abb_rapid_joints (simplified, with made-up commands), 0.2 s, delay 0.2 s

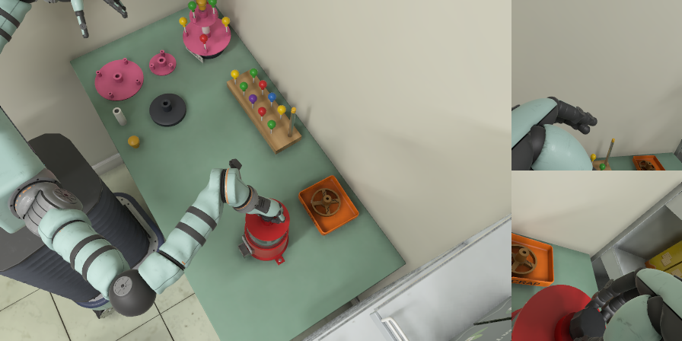R joints 34 105 -24 103 99 -94 104, 444 -546 240, -1 1 -100, 57 -82 -1, 23, tips 12 22 104, 19 59 105, 3 58 104. L joints 94 44 -23 113 -133 97 -105, 404 -26 523, -6 -85 -53, -100 8 -2, 81, tips 13 10 103, 18 -89 104, 3 -89 105. Torso joints 266. Camera 201 -787 1335, 25 30 -92, 75 -66 0
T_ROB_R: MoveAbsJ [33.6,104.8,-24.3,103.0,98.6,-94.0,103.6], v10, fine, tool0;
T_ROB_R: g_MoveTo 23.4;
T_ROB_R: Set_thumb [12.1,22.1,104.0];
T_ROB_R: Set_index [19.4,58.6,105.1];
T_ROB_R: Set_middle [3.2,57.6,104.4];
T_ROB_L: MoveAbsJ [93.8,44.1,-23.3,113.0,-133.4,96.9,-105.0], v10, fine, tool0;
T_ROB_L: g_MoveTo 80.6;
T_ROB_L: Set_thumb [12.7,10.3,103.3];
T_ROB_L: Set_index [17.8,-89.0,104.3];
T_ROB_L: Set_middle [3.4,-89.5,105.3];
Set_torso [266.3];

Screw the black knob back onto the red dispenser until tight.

T_ROB_R: MoveAbsJ [57.7,90.9,-41.1,94.5,116.6,-141.8,159.8], v500, fine, tool0;
T_ROB_R: g_MoveTo 11.2;
T_ROB_R: Set_thumb [14.6,23.4,104.2];
T_ROB_R: Set_index [18.1,57.7,105.1];
T_ROB_R: Set_middle [3.2,56.6,104.4];
T_ROB_L: MoveAbsJ [93.8,44.0,-23.4,113.2,-133.5,96.9,-104.8], v10, fine, tool0;
